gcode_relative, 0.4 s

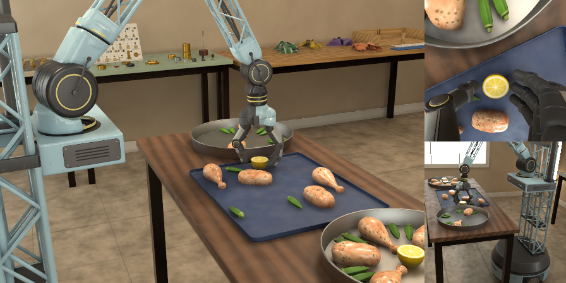R 630 20 40, 3 -2 -100, 86 -51 3, 67, tips 0 -46 176, 30 44 178, 0 44 178, -30 44 178. Base. Camera -92 -1344 604, 36 88 -31, 92 -39 -3

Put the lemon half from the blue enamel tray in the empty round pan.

G91 G1 X-0.1 Y-0.4 Z-4.7 A0.0 B0.0 C0.0 S46.1
M100 (thumb) 0.0 12.6 0.0
M100 (index) 0.0 -13.5 0.4
M100 (middle) 0.0 -12.7 0.0
M100 (ring) 0.0 -12.7 0.0
